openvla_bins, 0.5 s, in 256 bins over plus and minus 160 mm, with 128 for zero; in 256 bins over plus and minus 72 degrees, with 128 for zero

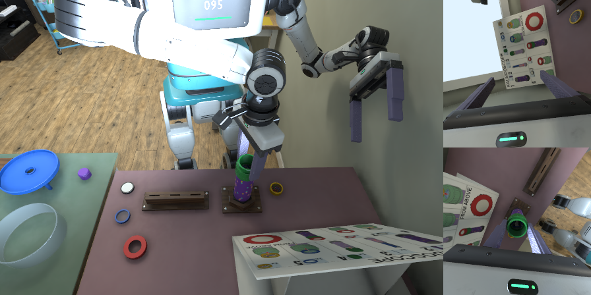R 66 45 569, -3 64 77, -40 -71 58, 56. L 358 -47 535, -18 94 -29, -2 30 96, 128. Base. Camera 1386, 3 -65 -76

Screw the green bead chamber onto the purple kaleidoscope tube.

128 128 128 128 127 128 142 128 128 128 128 128 128 255 128 128 128
